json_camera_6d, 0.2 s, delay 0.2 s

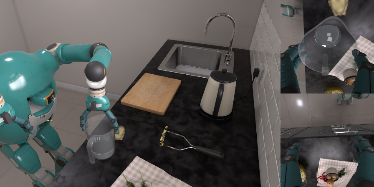R -397 157 665, 0 84 55, 36 -51 78, 126, tips 0 -75 146, 12 74 147, -12 74 147. L -159 135 849, -2 90 43, 98 11 -18, 113, tips 0 71 146, 12 -60 147, -12 -59 147. Camera 712, 0 -83 -55
{"right": {"position": [-0.397, 0.157, 0.665], "rotation": [-0.932, -0.198, 0.302, 0.362, -0.512, 0.779], "gripper": 0.126, "thumb": [0.000, -0.075, 0.146], "index": [0.012, 0.074, 0.147], "middle": [-0.012, 0.074, 0.147]}, "left": {"position": [-0.159, 0.135, 0.849], "rotation": [0.208, -0.417, 0.885, 0.978, 0.111, -0.178], "gripper": 0.113, "thumb": [0.000, 0.071, 0.146], "index": [0.012, -0.060, 0.147], "middle": [-0.012, -0.059, 0.147]}}

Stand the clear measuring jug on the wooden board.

{"right": {"position": [-0.397, 0.157, 0.665], "rotation": [-0.932, -0.198, 0.302, 0.362, -0.512, 0.779], "gripper": 0.126, "thumb": [0.000, -0.075, 0.146], "index": [0.012, 0.074, 0.147], "middle": [-0.012, 0.074, 0.147]}, "left": {"position": [-0.160, 0.136, 0.849], "rotation": [0.210, -0.417, 0.884, 0.977, 0.113, -0.179], "gripper": 0.097, "thumb": [0.000, 0.033, 0.151], "index": [0.012, -0.024, 0.147], "middle": [-0.012, -0.022, 0.146]}}
